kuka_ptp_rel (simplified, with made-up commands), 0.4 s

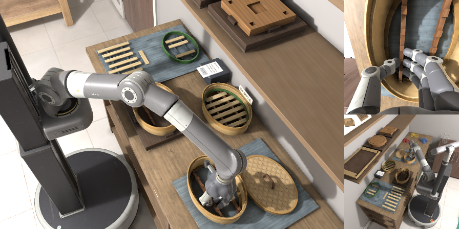R joints 41 64 -19 53 -11 83 -85, 499 -559 869, -13 0 -99, 99 10 -13, 6, tips 0 -16 175, 30 13 178, 0 13 178, -30 13 178. Torso joints 752. Base. Camera 148 -1014 2134, 23 57 -79, 93 -37 0

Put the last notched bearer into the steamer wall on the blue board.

PTP_REL {A1 0.02, A2 0.62, A3 0.09, A4 -0.56, A5 0.07, A6 -0.08, A7 0.21}
GRIP(0.0)
